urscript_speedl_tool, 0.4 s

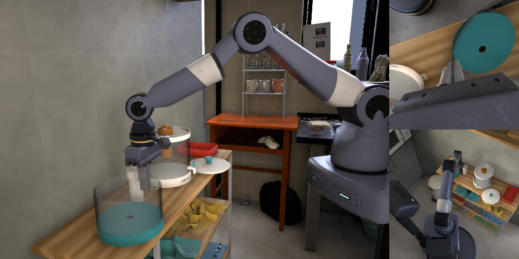R -145 341 772, 0 100 0, -37 0 -93, 3. Camera 424, 0 23 97, 100 2 0

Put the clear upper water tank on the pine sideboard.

speedl(in_tool([0.000, 0.000, 0.001, 0.01, 0.00, 0.00]), a=5)
rq_move(141)
